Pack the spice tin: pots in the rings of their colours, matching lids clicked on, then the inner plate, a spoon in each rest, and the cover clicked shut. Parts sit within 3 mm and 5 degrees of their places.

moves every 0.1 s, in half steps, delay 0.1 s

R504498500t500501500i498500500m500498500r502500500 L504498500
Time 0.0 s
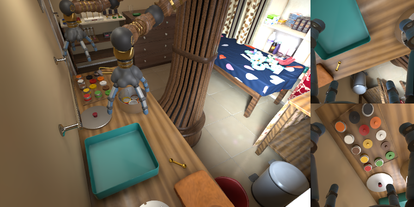C542 R375633520500600500571500429195t500390679i609500679m500609679r391500679e422571613 L472629397500600500430500571195t500610679i610500679m500390679r390500679e501566498

Rt500506501i491500502m500491502r509500502
Rt500516504i480500505m500480505r520500505
Rt500516504i480500505m500480505r520500505
Rt500515503i480500504m500480504r520500504
Rt500510501i480500502m500480502r520500502
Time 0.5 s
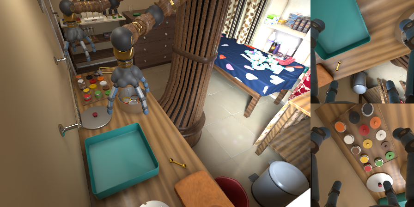C542 R375633520500600500570500429164t500406683i590500684m500590684r410500684e422571613 L472629397500600500430500571195t500610679i610500679m500390679r390500679e501566498

Rt500509500i479500501m500479501r521500501
Rt500509499i480500500m500480500r520500500
Rt500509499i480500499m500480499r520500499
Rt500511498i480500498m500480498r520500498
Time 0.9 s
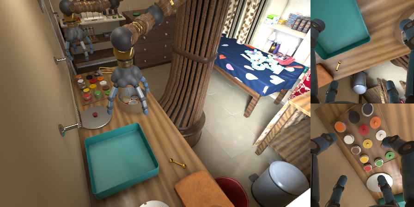C542 R375633520500600500570500429127t500419683i566500685m500566685r434500685e422571613 L472629397500600500430500571195t500610679i610500679m500390679r390500679e501566498

Rt500512497i480500497m500480497r520500497
Rt500512497i481500496m500481496r519500496
Ri484500496m500481495r516500496
Ri490500497m500481494r510500497
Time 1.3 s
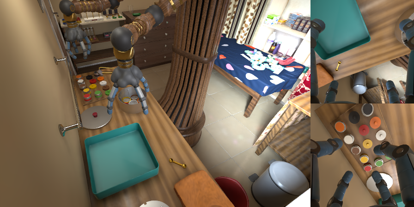C542 R375633520500600500570500429089t500433680i542500681m500542681r458500681e422571613 L472629397500600500430500571195t500610679i610500679m500390679r390500679e501566498

Rm500482493
Rm500482492
R506494501m500483491
Rm500484490
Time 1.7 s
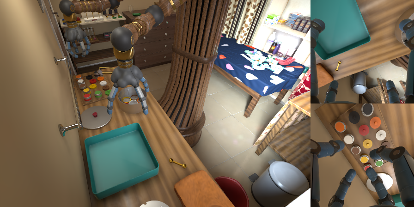C542 R375633520500600500570500429065t500435679i535500679m500520673r465500679e423571613 L472629397500600500430500571195t500610679i610500679m500390679r390500679e501566498

Rm500484490
Rm500485489
Rm500486488
Rm500487488
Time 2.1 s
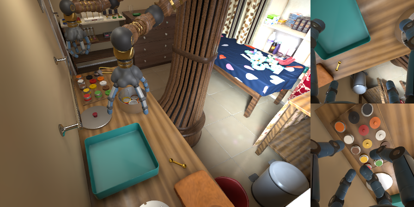C542 R375632520500600500570500429046t500435679i535500679m500501660r465500679e423571613 L472629397500600500430500571195t500610679i610500679m500390679r390500679e501566498

Rm500488487
Rm500488486e495502493 Le497502494
Rm500489486
Rm500490485e492510495 Le494508495
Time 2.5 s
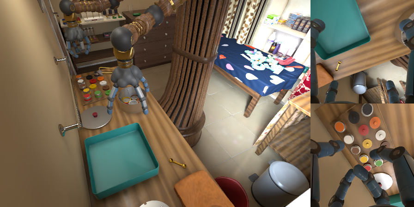C542 R375633520500600500570500429031t500436679i535500679m500486644r465500679e422571613 L472630397500600500430500571195t500610679i610500679m500390679r390500679e501566498

Rm500491485e490512495 L502496500e492512495
R504496500m500492485e490516495 Le493514493
R502494500m500494487e488514495 Le493514493
Rm500497490e488516495 Le491518493
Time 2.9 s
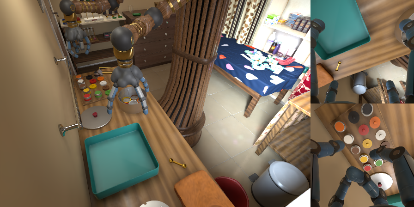C542 R375632520500600500570500429020t500436679i535500679m500475626r465500679e421575614 L471629398500600500430500571195t500610679i610500679m500390679r390500679e499570498

Rm500499492e486520495 Le491518493
Rm500500494e486522495 Le489520493
Rm500501494e486522495 Le489520493
Re486522495 Le489520493
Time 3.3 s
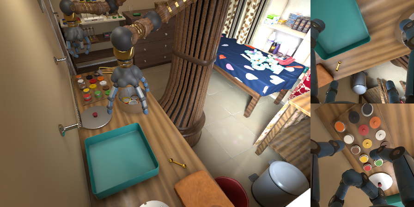C542 R375632520500600500570500429018t500436679i535500679m500473616r465500679e419580614 L471629397500600500430500571195t500610679i610500679m500390679r390500679e497575498

Re487522493 Le489522491
Re487524493 Le489522491
Re485522492 Le489522491
Re485522492 Le489522491
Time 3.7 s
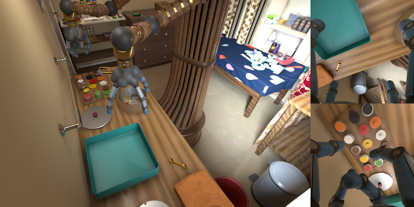C542 R375632520500600500570500429019t500436679i535500679m500474613r465500679e416586613 L471629398500600500430500571195t500610679i610500679m500390679r390500679e495580497

Re485522492 Le489522491
Re487524493 Le489522491
Re487524491 Le491522489
Re487520493 Le491520489
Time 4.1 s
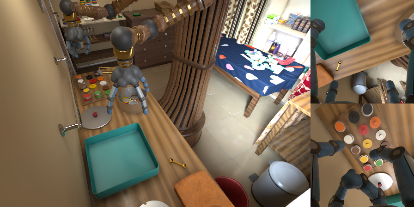C542 R375632520500600500570500429019t500436679i535500679m500474613r465500679e414591613 L472629398500600500430500571195t500610679i610500679m500390679r390500679e493586496

Re487520493 Le491518491
Re487520491 Le491518491
Re487520491 Le491518491
Re487518491 L502500500e491518491
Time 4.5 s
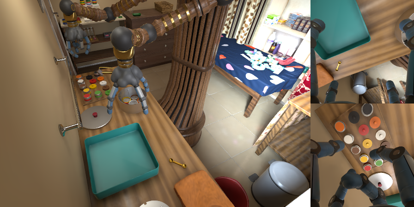C542 R375632520500600500570500429019t500436679i535500679m500474613r465500679e411596612 L472629397500600500430500571195t500610679i610500679m500390679r390500679e491590495

Re487518493 Le491518491
R502500500e491514493 Le493514491
Re493510493 Le497510492
Re495508493 L504500500e497506494
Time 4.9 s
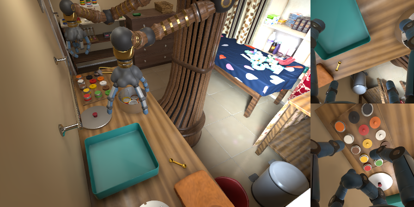C542 R375632520500600500570500429019t500436679i535500679m500474613r465500679e409599611 L471629397500600500430500571195t500610679i610500679m500390679r390500679e490594494

Le497506494
hold
hold
hold
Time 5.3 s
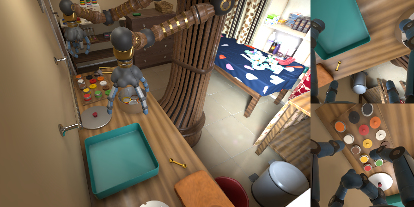C542 R375632520500600500570500429019t500436679i535500679m500474613r465500679e409600611 L472629398500600500430500571195t500610679i610500679m500390679r390500679e489595494

hold
R512508505502496504500e495488510 L516500486500496500500e493484491
R519518510505490507500e492472523 L531500469500492500500e488466485
R521536514509482511500e489460531 L551498453500488500500e483444474
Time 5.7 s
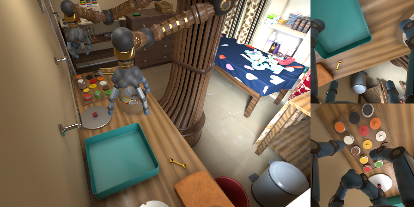C542 R376635521498600502573503432019t500436679i535500679m500474613r465500679e408597614 L474629394500600500428500569195t500610679i610500679m500390679r390500679e488591492

R517556514511476513500e486450533 L567498439500484500500e480426464
R507574511510474515500e481440526 L578500432500482500500e485422452
R493586507510472515500e485450512 L584498430498482500500e498450439
R476592501510472517500e492484495 L590498433498482500500e511482433
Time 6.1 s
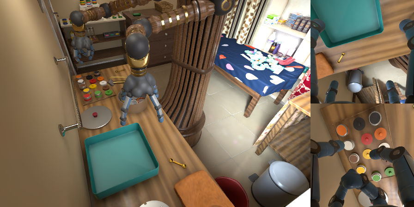C542 R377648524487599509583516446019t500436679i535500679m500474613r465500679e405588620 L488629382500600501420499560195t500610679i610500679m500390679r390500679e485579485

R462590494510474519500 L591500435498480500500e518498429
R449584485508478519500 L593500439498480498500e521502430
R440576480506484519500 L596498444500480498500e526502428
R446568480504488519500e506538460 L598500448500480500500e527500431
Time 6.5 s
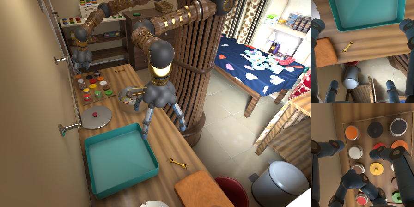C542 R365670522471595513588532465019t500436679i535500679m500474613r465500679e404588614 L510629366500600501411500546195t500610679i610500679m500390679r390500679e490576466

R458564483502492516500 L600500450498482500500e529498431
R477552490 L601498454498482500500e531498433
R492536495499500506500 L603498459498480500500e533500435
R502518498 L604500463500480500500e537500436
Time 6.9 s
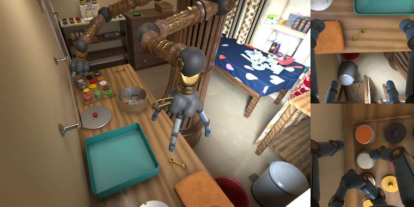C542 R358682519464592514587539468019t500436679i535500679m500474613r465500679e406594610 L532629356500600500405500533195t500610679i610500679m500390679r390500679e496575452

L606500465500480500500e541500434
R502498500 L606498467498480500500e541500440
L608500471498482498500e542500442
L609498477500482498500
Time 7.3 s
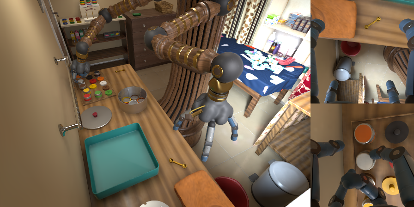C542 R358683519463592513586539468019t500436679i535500679m500474613r465500679e406595610 L555629348500600500402500518195t500610679i610500679m500390679r390500679e505574438

L609500481500480500500
L602500485498482500500
L594500490498484500500
L571498495500488500500
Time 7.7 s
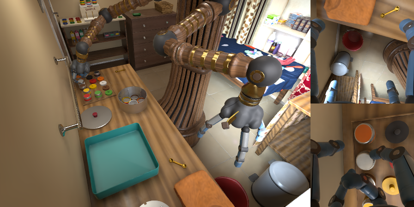C542 R358683519463592513586539468019t500436679i535500679m500474613r465500679e406595610 L577629345499600500400499504195t500610679i610500679m500390679r390500679e516575427

L548498499500492498500e520496480
L524498501
L508498501
hold
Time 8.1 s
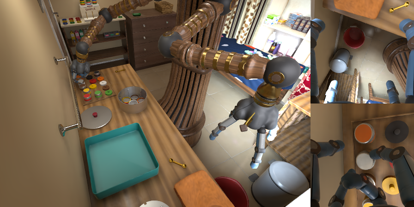C542 R358683519463592513586539468019t500436679i535500679m500474613r465500679e406595610 L583629344500600500400500501195t500610679i610500679m500390679r390500679e518574424

hold
hold
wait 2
L504498502
hold
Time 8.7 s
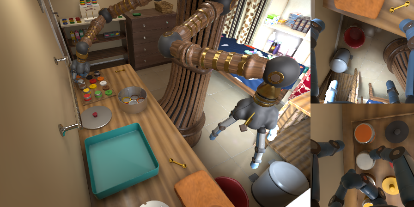C542 R358683519463592513586539468019t500436679i535500679m500474613r465500679e406595610 L583629344500600500400500501195t500610679i610500679m500390679r390500679e518574424

hold
hold
R502510502
R502522504
R502522502500498498500
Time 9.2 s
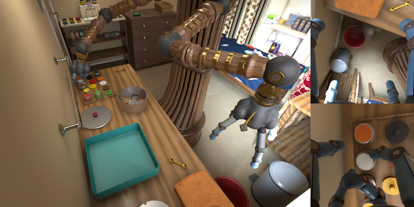C542 R358684519463592514586539468019t500436679i535500679m500474613r465500679e406596609 L584629344500600500400500501195t500610679i610500679m500390679r390500679e518574424

R502516500
R504508500500500500500
hold
hold
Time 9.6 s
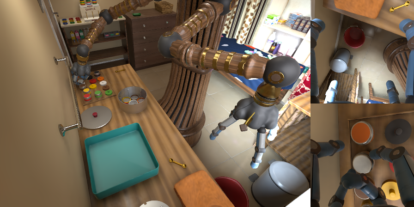C542 R359688519464592514587539469019t500436679i535500679m500474613r465500679e407597609 L583629344500600500400500501195t500610679i610500679m500390679r390500679e518574424

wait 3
R500498502
hold
R500498500
hold
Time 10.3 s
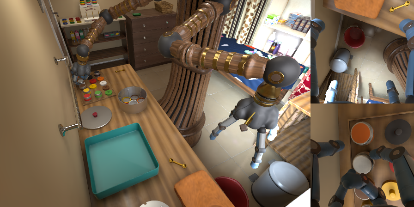C542 R358688519464592514587539468019t500436679i535500679m500474613r465500679e407597609 L584629344500600500400500501195t500610679i610500679m500390679r390500679e518574424

hold
R502498502i494500500r506500500
hold
hold
Ri497500499r503500499
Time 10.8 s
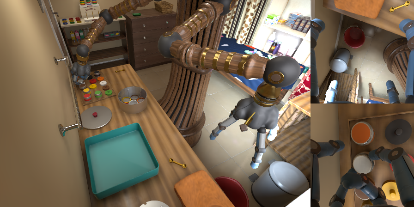C542 R358688519464592514587539469019t500436679i531500680m500474613r468500680e407597609 L584629344500600500400500501195t500610679i610500679m500390679r390500679e518574424

Ri496500498r505500498
Ri494500497r506500497
Ri494500497r507500497
Ri493500497r508500497
Ri493501497
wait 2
R502484500
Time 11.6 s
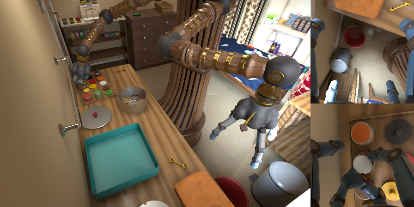C542 R358688519464592514587539468019t500436679i530500679m500474613r470500679e407597609 L584629344500600500400500501195t500610679i610500679m500390679r390500679e518574424

R502468500
R502452500
R502444502
R500448502
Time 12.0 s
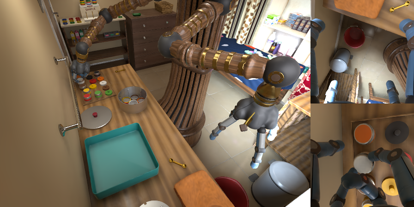C542 R358680519464592513587539468019t500436679i530501679m500474613r471500679e405593611 L583629344500600500400500501195t500610679i610500679m500390679r390500679e518574424

R502464500
R502482500
hold
hold
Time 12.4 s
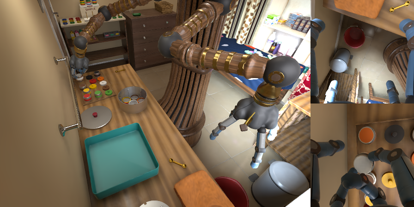C542 R358674520464592513587539468019t500436679i530501679m500474613r471500679e405591611 L584629344500600500400500501195t500610679i610500679m500390679r390500679e518574424

hold
R515488496
R530478487
R553476475500498500500
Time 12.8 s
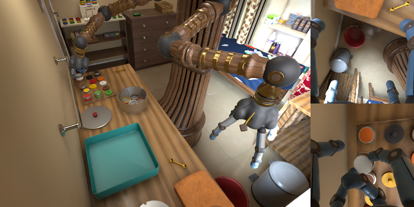C542 R360673519464592513587539468019t500436679i530501679m500474613r471500679e404591611 L583629345500600500400500501195t500610679i610500679m500390679r390500679e518574424

R576480464500496500500
R589484457500496500500
R595484456502496500500e495506455
R597486454502496500500
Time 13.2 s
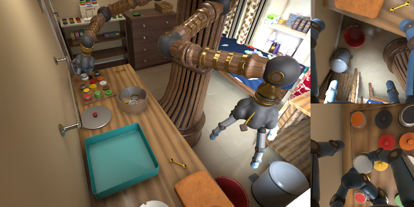C542 R376669510463592512587539471019t500436679i530501679m500474613r471500679e404593605 L584629344500600500400500501195t500610679i610500679m500390679r390500679e518574424

R598488452500496500500
R598490452500496498500
R597488454500494498500e501508434
R597488454e488472424
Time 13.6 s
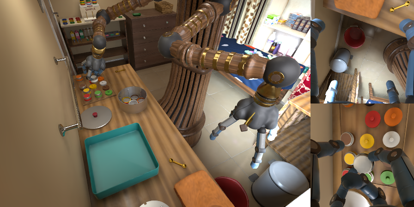C542 R398666500463592511588539474019t500436679i530501679m500474613r471500679e404595593 L584629344500600500400500501195t500610679i610500679m500390679r390500679e518574424

R597488454500496500500e481444412
R597488454500496498500e486438404
R597488454500496498500e496450401
R597488454500494498500e505452396
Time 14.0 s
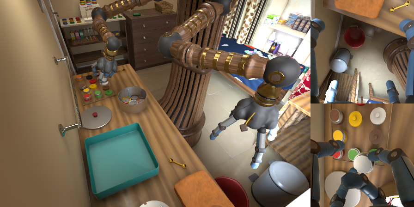C542 R416664490462592510589539476019t500436679i530501679m500474613r471500679e401586578 L584629344500600500400500501195t500610679i610500679m500390679r390500679e518574424

R597490454e513464401
R595490454500496498500e521462396
R595490454500496498500e529476400
R597490454500496498500e535476401
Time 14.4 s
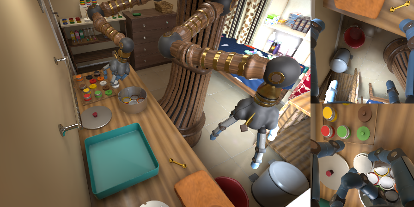C542 R440662478461592509590540480019t500436679i530501679m500474613r471500679e406576550 L584629344500600500400500501195t500610679i610500679m500390679r390500679e518574424

R595494456500494498500e541474402
R585500459e543490416
R572508465500496498500e541510436
R548516479
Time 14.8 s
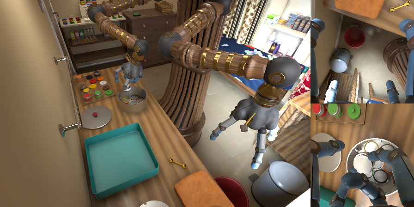C542 R460662468462592508590539483019t500436679i530501679m500474613r471500679e415574531 L584629344500600500400500501195t500610679i610500679m500390679r390500679e518574424

R525520491
R510514499
R502504502498500500500
hold
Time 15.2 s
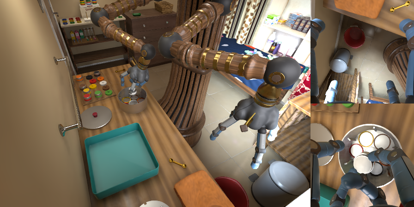C542 R465665466462592508591539484019t500436679i530501679m500474613r471500679e417576528 L584629344500600500400500501195t500610679i610500679m500390679r390500679e518574424

hold
R500512504
R498530504
R496548504
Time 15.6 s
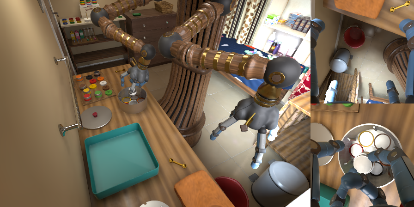C542 R465667466462592508591539484019t500436679i530501679m500474613r471500679e418578529 L584629344500600500400500501195t500610679i610500679m500390679r390500679e518574424

R498558504
R500560504
R502558504e510526499
R500546504
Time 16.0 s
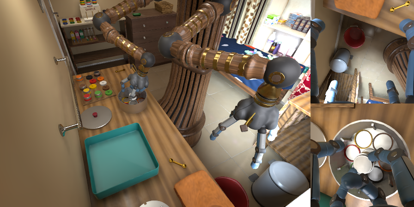C542 R465680466462592508591539484019t500436679i530501679m500474613r471500679e420585529 L584629344500600500400500501195t500610679i610500679m500390679r390500679e518574424

R502532502
R502522502
R500516502
hold
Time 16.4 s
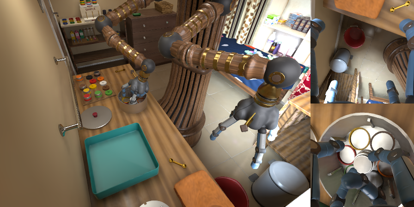C542 R465688466462592508591539484019t500436679i530501679m500474613r471500679e421588529 L584629344500600500400500501195t500610679i610500679m500390679r390500679e518574424

R500500504
hold
hold
hold
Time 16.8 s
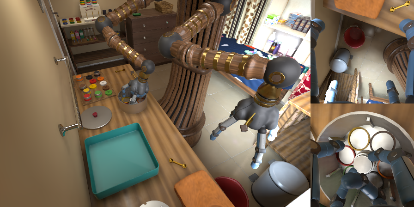C542 R465688466462592507591539484019t500436679i530501679m500474613r471500679e421588529 L584629344500600500400500501195t500610679i610500679m500390679r390500679e518574424

hold
hold
R500500504
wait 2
Ri507500500r493500500
Ri509500499r491500499
hold
Ri504500500r496500500
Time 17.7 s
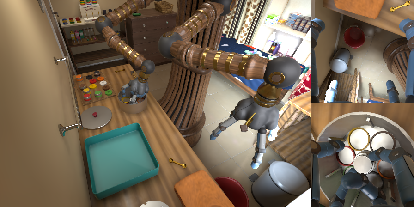C542 R465688466462592507591539484019t500436679i536501678m500474613r465500678e421588529 L584629344500600500400500501195t500610679i610500679m500390679r390500679e518574424

Ri499499501r501500501
Ri497499501
hold
Rr502500500
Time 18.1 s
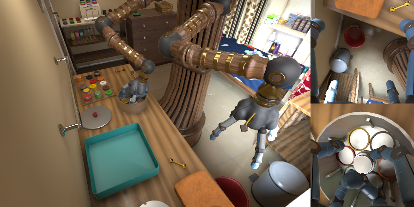C542 R465688466462592507591539484019t500435679i535500679m500474613r465500679e421588529 L584629344500600500400500501195t500610679i610500679m500390679r390500679e518574424

Rr501500500
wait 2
R500480502
R500462502
R496446504500498500500
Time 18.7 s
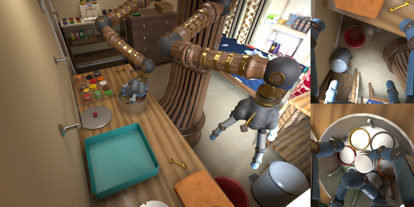C542 R465684466462592507591539484019t500436679i535500679m500474613r465500679e420586529 L584629344500600500400500501195t500610679i610500679m500390679r390500679e518574424

R489438505500496500500e481462506
R473444511500490498500e470454521
R450454517500482498500
R425468524500476498500
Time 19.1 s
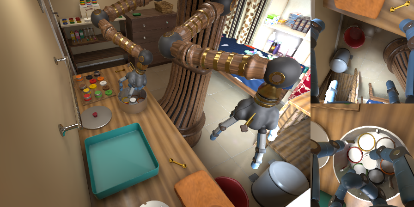C542 R458673468462592504592538491019t500436679i535500679m500474613r465500679e414577535 L584630344500600500400500501195t500610679i610500679m500390679r390500679e518574424

R410478531500470498500
R402486532500466496500
R400490532500466496500e454454592
R400496532500466498500e460452590
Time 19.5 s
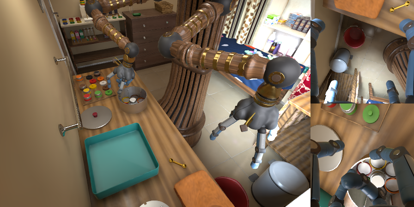C542 R437669474464593495592536514019t500436679i535500679m500474613r465500679e402567554 L584629344500600500400500501195t500610679i610500679m500390679r390500679e518574424

R402498532498464498500e468458591
R400502534498466498500e474462590
R400504534500466496500
R404512530500468496500
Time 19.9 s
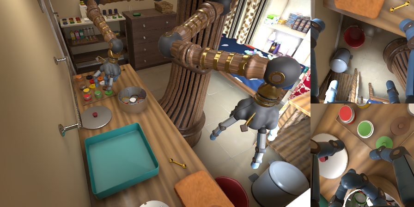C542 R416670480469594486586534539019t500436679i535500679m500474613r465500679e396557574 L584629344500600500400500501195t500610679i610500679m500390679r390500679e518574424

R413522527500470498500
R435534521500478498500
R460542514498486498500
R483542508
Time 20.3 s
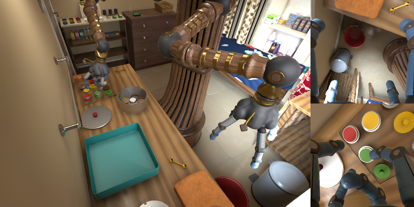C542 R401678484474595482578532554019t500436679i535500679m500474613r465500679e395557584 L584629344500600500400500501195t500610679i610500679m500390679r390500679e518574424

R496534504500498502500
R500518502
hold
R502498500
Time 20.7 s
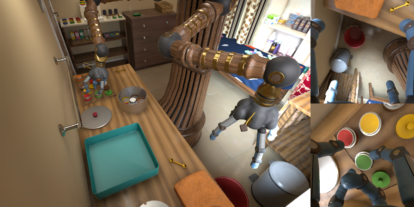C542 R400683485473595482578532554019t500436679i535500679m500474613r465500679e395560583 L584629344500600500400500501195t500610679i610500679m500390679r390500679e518574424

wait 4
R502498500
hold
hold
hold
R504510502
R504522502
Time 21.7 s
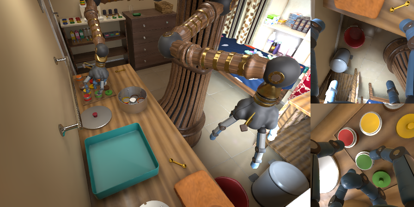C542 R400683484473595482578533554019t500436679i535500679m500474613r465500679e396561583 L584629344500600500400500501195t500610679i610500679m500390679r390500679e518574424

R502524500498500500500
R502518500
hold
R502500502500500500500
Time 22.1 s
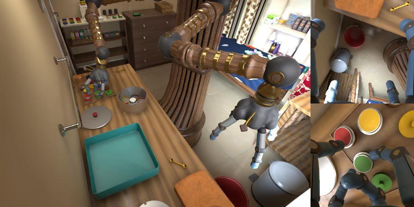C542 R400688484474595481578533554019t500436679i535500679m500474613r465500679e396564583 L584629344500600500400500501195t500610679i610500679m500390679r390500679e518574424

hold
hold
Ri495500500r505500500
hold
hold
